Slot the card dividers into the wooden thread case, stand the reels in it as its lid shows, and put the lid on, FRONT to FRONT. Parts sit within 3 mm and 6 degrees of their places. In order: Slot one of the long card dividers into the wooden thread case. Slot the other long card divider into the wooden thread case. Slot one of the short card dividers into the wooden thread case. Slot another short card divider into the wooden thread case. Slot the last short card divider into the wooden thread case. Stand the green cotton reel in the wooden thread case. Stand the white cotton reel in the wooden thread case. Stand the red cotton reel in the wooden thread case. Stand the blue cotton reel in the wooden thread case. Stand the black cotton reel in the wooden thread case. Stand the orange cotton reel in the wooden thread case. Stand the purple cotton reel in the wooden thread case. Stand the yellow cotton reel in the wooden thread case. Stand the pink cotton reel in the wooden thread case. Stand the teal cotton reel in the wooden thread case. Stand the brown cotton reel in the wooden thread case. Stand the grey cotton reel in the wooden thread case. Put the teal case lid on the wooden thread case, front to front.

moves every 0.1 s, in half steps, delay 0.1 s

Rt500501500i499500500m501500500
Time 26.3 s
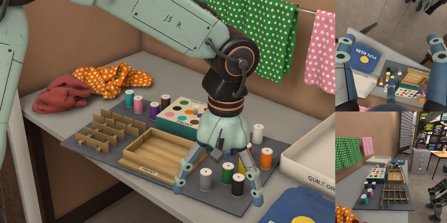C530 R523630421499600500427500568142t500418647i571541647m429541647e452525396

R500502500500512500500t500512500i490494500m510494500
R500508500500530500500
R500512500501540499500t500511500i491495500m509495500
R500512500501542499500t500507499i491495499m509495499
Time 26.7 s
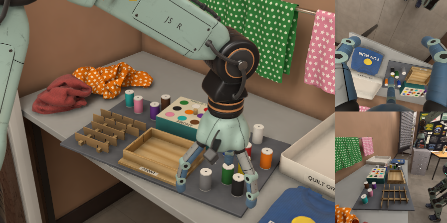C530 R523631421500600500441500581124t500430647i561535647m439535647e452525396

R500508500500532500500t500506500i491495500m509495500
R500504500500514500500t500505500i491495500m509495500
R500500500t500506500i490494500m510494500
Rt500507500i490494500m510494500
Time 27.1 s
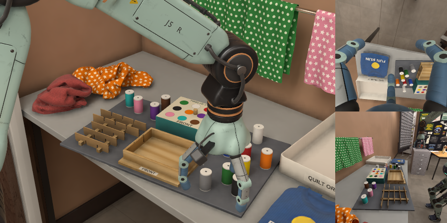C530 R523632421500600500453500588104t500437647i551529647m449529647e453525396

R500500500500500500500t500508500i490494500m510494500
Rt500508500i490494500m510494500
Rt500508500i490494500m510494500
Rt500508500i490494500m510494500
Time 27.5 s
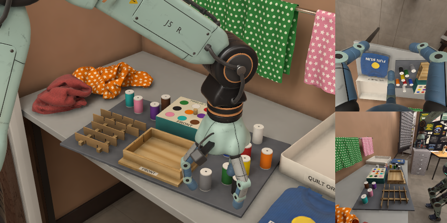C530 R523632421500600500453500588079t500447647i539522647m461522647e453525396

Rt500508500i489494500m511494500
Rt500511500i489494500m511494500 B502501500
Rt500512500i489494500m511494500 B508505500
Rt500512500i489494500m511494500 B518511500
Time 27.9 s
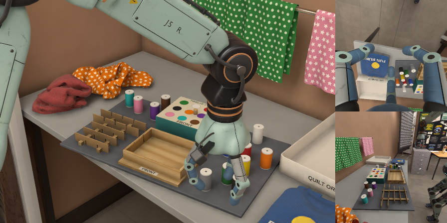C530 R524632422500600500453500588053t500459647i527515647m473515647e453525398

Rt500512500i495497500m505497500 B529517501
Rt500513500i495497500m505497500 B539523501
Rt500513500 B546527501
Rt500505498i490494496m510494496 B551530501
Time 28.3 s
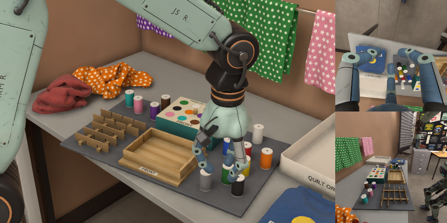C530 R527632440500600500453500588032t500474647i520512647m480512647e457525415

Rt500504500i498499500m502499500 B554531501
Rt500507497i492495496m508495496 B556533501
Rt500515495i485491492m515491492 B555533501
Rt500501501i503502501m497502501 B554532501
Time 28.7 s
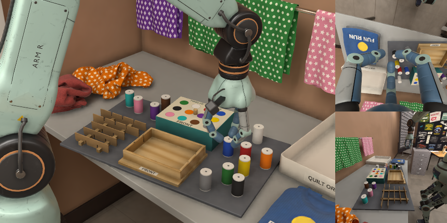C530 R533632468500600500453500588013t500483644i511506643m489506643e463525442

Ri507504503m493504503 B549528501
B543525500
Rt500497501 B534520500
R498498496 B525515500
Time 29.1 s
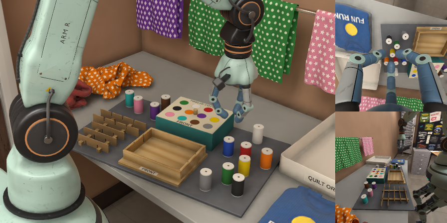C530 R538632490500600500453500588024t500479647i517510646m483510646e468525464

B516509501
hold
hold
hold
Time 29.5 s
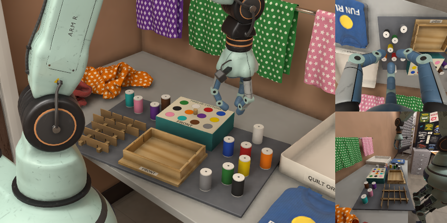C530 R539632494500600500453500588025t500479647i518510646m482510646e469525468

hold
hold
hold
hold
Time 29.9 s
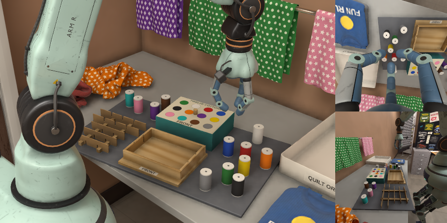C530 R539632494500600500453500588025t500479647i518510646m482510646e469525468

R497500503
R485504516
R470508533
R454512553
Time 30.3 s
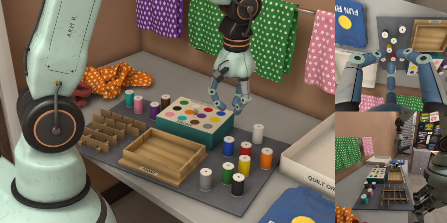C530 R536633497500600500453500588025t500479647i518510646m482510646e467525469

R441514568
R434516575
R433520577
R432520578
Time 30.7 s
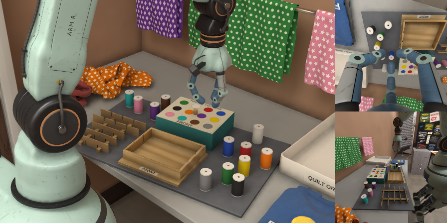C530 R522637513500600499452501588025t500479647i518510646m482510646e464524472

R433520577
R433520577
R432522578
R433524577
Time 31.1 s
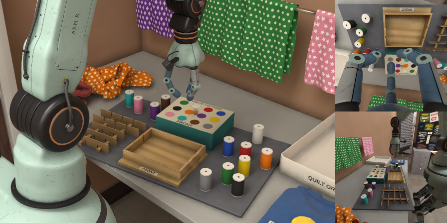C530 R508641530501600499453501588025t500479647i518510646m482510646e463526477

R433526577501502501500
R432526578
R433528577
R434530575
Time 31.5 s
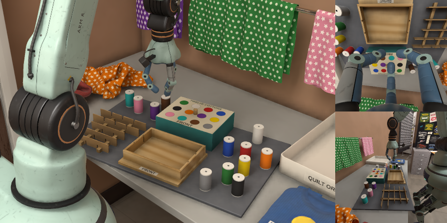C530 R493647546501600499453501588025t500479647i518510646m482510646e462529487

R436532574
R434534575
R436536574
R436540574
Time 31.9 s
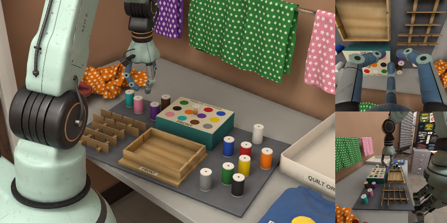C530 R479654562501600499453501588025t500479647i518510646m482510646e461535499

R437542572
R440550569
R445556564
R452568556
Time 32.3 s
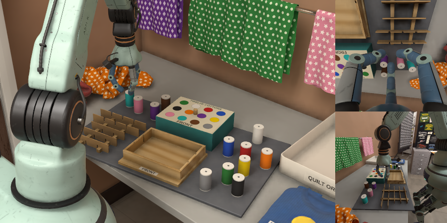C530 R465665577501600499453501588025t500479647i518510646m482510646e457544514

R464574543
R478566524
R492550509
R499526501
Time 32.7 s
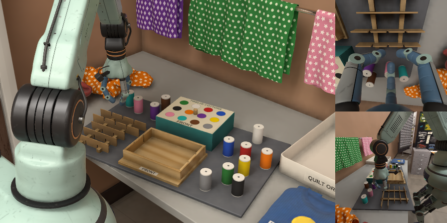C530 R460679584501600499453501588025t500479647i518510646m482510646e455554523

R500508500501502501500
hold
hold
R508502491500498500500
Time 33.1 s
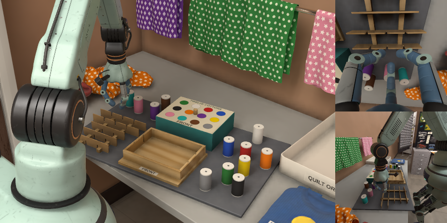C530 R460680584500600500454500589025t500479647i518510646m482510646e456554524

R513510482
R509532487500498500500
R503552497
R500552500
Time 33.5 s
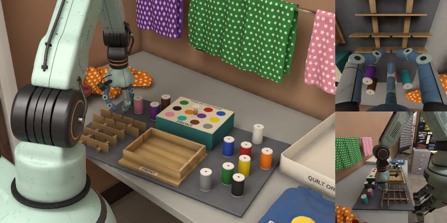C530 R462686581500600500453500588025t500479647i518510646m482510646e457557525

R500536500t500505500i496498500m504498500
R500522500
R500514500t500505500
R501506501t500505500i496498500m504498500
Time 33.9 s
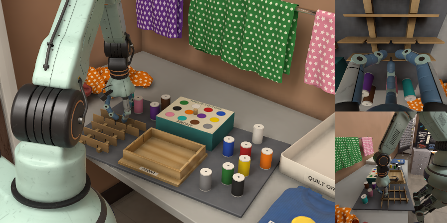C530 R462692581500600500453500588017t500484647i515509646m485509646e457561528

R501504501t500505500i496498500m504498500
Rt500505500i496498500m504498500
Rt500505500i496497500m504497500
Rt500505500i496497500m504497500
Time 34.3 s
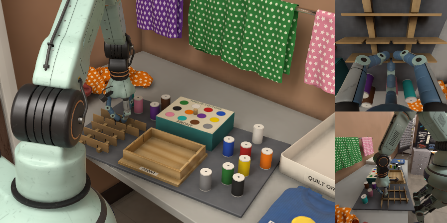C530 R462693581500600500453500588008t500489647i511506647m489506647e458561528

Rt500505500i496497500m504497500
Rt500500499i495498500m500500499
Rt500499499i495498500
Rt500505498i496498498m506496497
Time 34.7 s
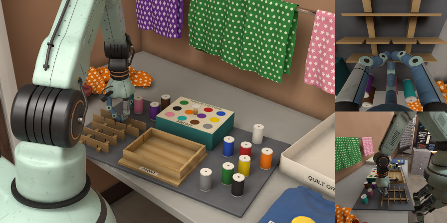C530 R462692581500600500453500588004t500490647i507504647m489506647e458561528

Rt500511496i491495494m513492494
R500496500t500515493i485492489m518489490
R500476497t500514492i484491488m518489488
R504454493503500500500t500514492m518489488
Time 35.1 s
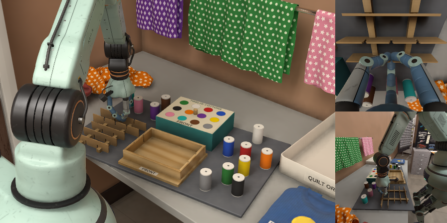C530 R462691581500600500453500588000t500493647i506503646m491505647e457560527

R520438475
R539436451
R555452434
R566474422500500497500
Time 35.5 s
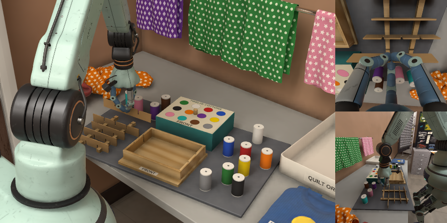C530 R469678572500600502453499588000t500494646i506503646m491506647e461548517

R570490417
R571498416
R571500416500500500500
R571500416501500499500
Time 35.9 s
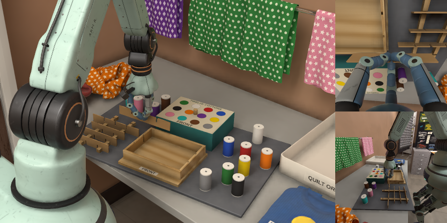C530 R485677554501600502453498588000t500494646i506503646m491506647e468542507

R567504417
R564508420
R549514440499502499500
R533516460500502497500
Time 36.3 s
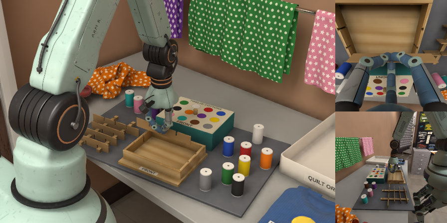C530 R498679538501600503453498588000t500494646i506503646m491506647e475540500

R517510481
R505504494
hold
hold
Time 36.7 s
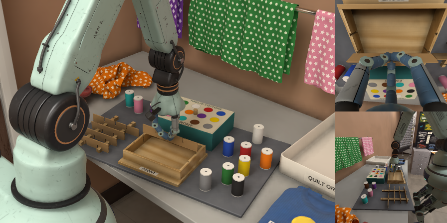C530 R500680535502600503454498589000t500494646i506503646m491506647e476540499

hold
R499500504501500501500
R497500506504500504500
R499502504
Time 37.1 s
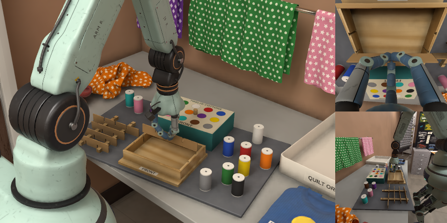C530 R500680536501600504454496589000t500494646i506503646m491506647e476540499

hold
R500506500
R500510500
R500510500
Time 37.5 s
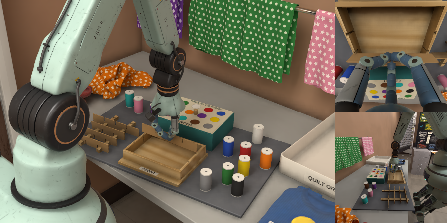C530 R500681536500600505454496589000t500494646i506503646m491506647e477541500

R500508500
R500508500
R501506499
R501508499
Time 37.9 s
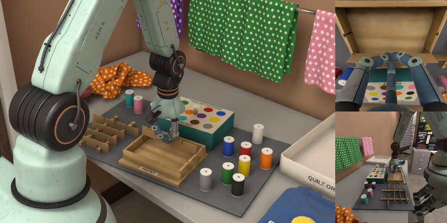C530 R500683536500600505454496589000t500494646i506503646m491506647e478542501

R500510500
R499510501499500499500
R499510501498500496500
R499510501497500494500
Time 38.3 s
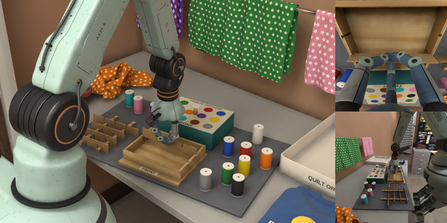C530 R500685536502600504454497589000t500494646i506503646m491506647e478544503

R497510503497500494500
R499510501
R499512499
R501512499
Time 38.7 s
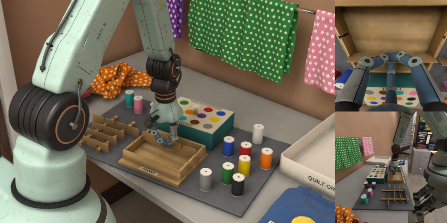C530 R500687536504600503454499589000t500494646i506503646m491506647e478545505

R500512500
R500510500
R500510500
R500506500
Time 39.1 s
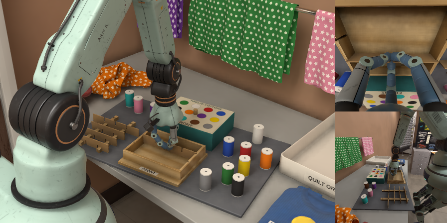C530 R500690536504600503454499589000t500494646i506503646m491506647e479547506

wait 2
Rt500510495i489494493m513491492
Rt500503499i496498498m505497498
Rt500499500i501500500m499501500
Rt500497500i503502500m497502500
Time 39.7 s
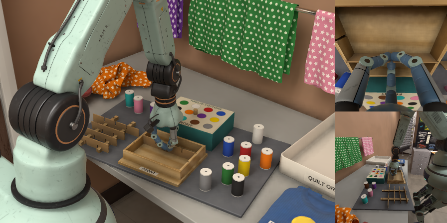C530 R500690536504600503454499589002t500493647i507504647m490506647e479547506

Rt500495499i504503499m496502499
Rt500491499i506504500m494503499
Rm496502499
Rt500496500m499500500
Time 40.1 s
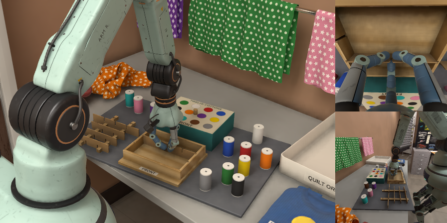C530 R500690536504600503454499589015t500485646i512507646m485509646e479547506

hold
hold
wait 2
R500478500
R494460503t500495500i505503500m496502500
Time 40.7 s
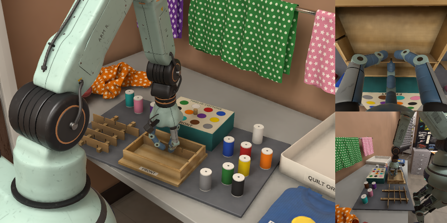C530 R500688536504600503454499589016t500484646i514508647m486508647e479546505

R471458523499500501500
R447466546m496502500
R429480563499500501500i502501500
R421494566
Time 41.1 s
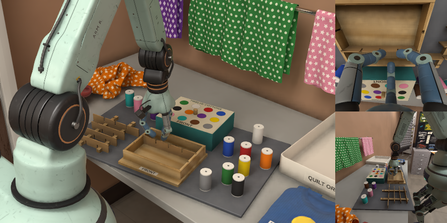C530 R490681545504600502454500589026t500479646i518510647m482510647e471542505

R421500566499500504500
R424500566
R424500566499500504500
R421502566499500504500
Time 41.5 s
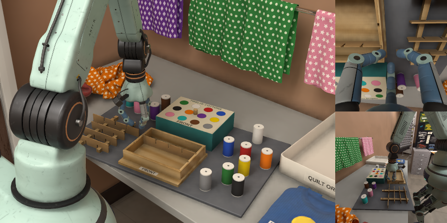C530 R473681559502600501454500589026t500479646i518510647m482510647e462545513

R424504563
R429506560500500503500
R447512546500500503500
R466516529
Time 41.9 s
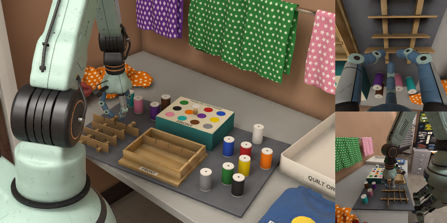C530 R458682571501600500454501589026t500479646i518510647m482510647e455550520

R482512514
hold
hold
hold
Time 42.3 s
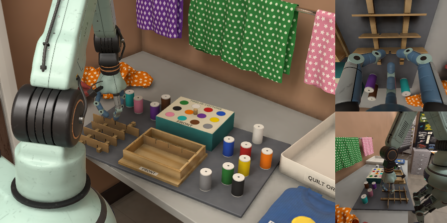C530 R456684573500600500454500589026t500479646i518510647m482510647e454551521

hold
R503514500500498500500
R504528498500496500500
R504534498
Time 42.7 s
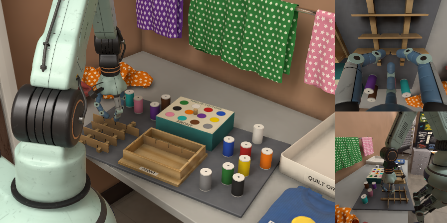C530 R456687573500600500453500588026t500479646i518510647m482510647e455553523

R503530500t500504500i496498500m504498500
R500522500
R500512500i496498500m504498500
R500506500t500504500i496497500m504497500
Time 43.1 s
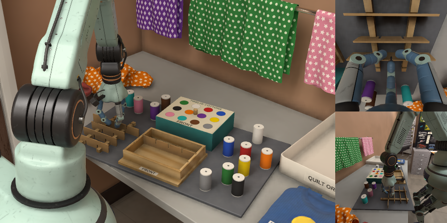C530 R457692573500600500452500588019t500483646i515509647m485509647e455556525

R501504499t500504500i496497500m504497500
Rt500504500i496497500m504497500
R500502500t500504501i495498500m505498500
Rt500504501i495498500m505498500
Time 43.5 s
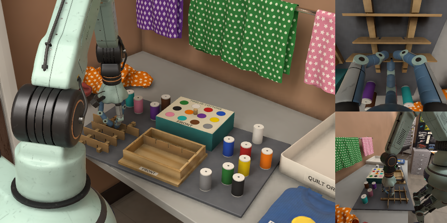C530 R457692573500600500453500588009t500487646i511506647m489506647e455557526

Rt500504500i495498500m505498500
Rt500506499i499500499m500500499
Rt500507499i500500499m500500499
hold
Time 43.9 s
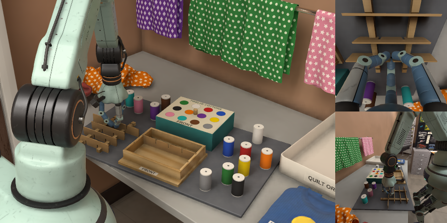C530 R457692573500600500453500588005t500492647i509505647m490506647e455557526

Rt500502498i494497497m508495496
R500496500t500506495i488493494m514491493
R500480500t500511492i483490489m519488488
R501462496
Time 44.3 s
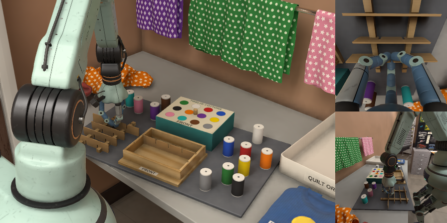C530 R457691573500600500453500588000t500492646i506503645m491505647e455555525

R509442487501500499500i485492490m518490488
R521432473
R539446451501500499500
R552468434
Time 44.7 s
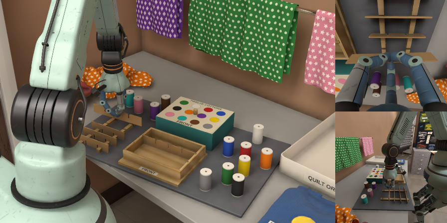C530 R461678567501600501453499588000t500493646i506502645m492505647e457545515

R559488426501502499500
R560496425
R561500423501500499500
R561500423
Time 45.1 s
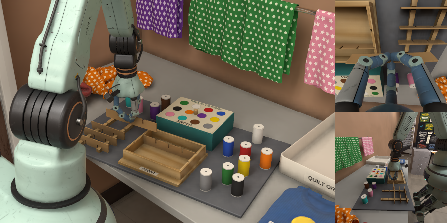C530 R474677551501600503453498588000t500493646i506502645m492505647e463539505

R560502422500500497500
R560502425
R557504428500502497500
R555506431
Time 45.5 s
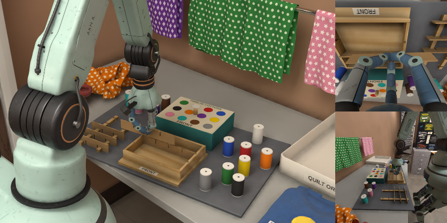C530 R487677534502600504454498589000t500493646i506502645m492505647e469536498

R541512448501500499500
R528516466
R512510484500500497500
R504502496
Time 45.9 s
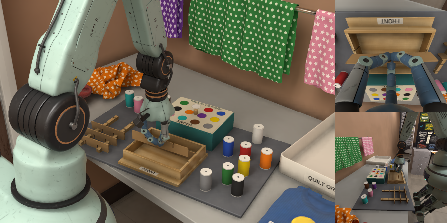C530 R494680526503600505454497589000t500493646i506502645m492505647e473537495

R500500500
hold
hold
R500502500503502506500
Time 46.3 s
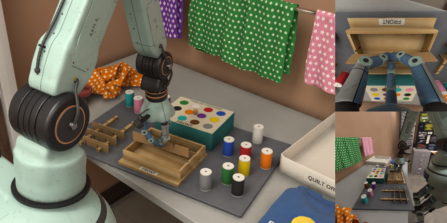C530 R494680526504600505454498589000t500493646i506502645m492505647e473537495

R501506499506504511500
R503508500506502508500
R503510500
R500510500
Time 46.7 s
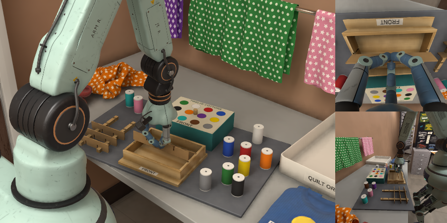C530 R494681526498600508455492589000t500493646i506502645m492505647e476538496

R500508500m517489489
R500506500
R501506499
R501508499
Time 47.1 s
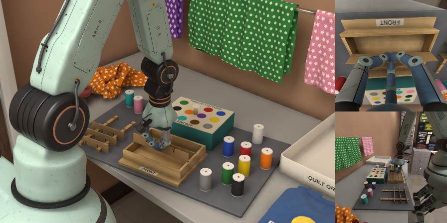C530 R494683526499600508455492589000t500493646i506502645m492505647e477539497

R500510500
R500510500499502499500
R499510501498502496500
R497512503497500494500
